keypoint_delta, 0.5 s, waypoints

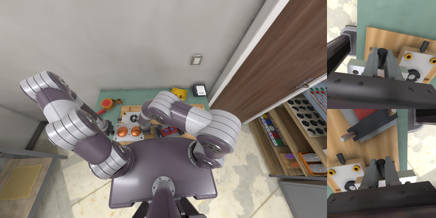R -106 768 244, 0 100 0, 4 0 -100, 18. L -370 766 234, 1 100 -1, -4 1 100, 18. Base. Camera 921, 0 87 49, 100 0 0

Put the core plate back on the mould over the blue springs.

R588456527501501480503500517 L593462504496499482498500519 B501500500
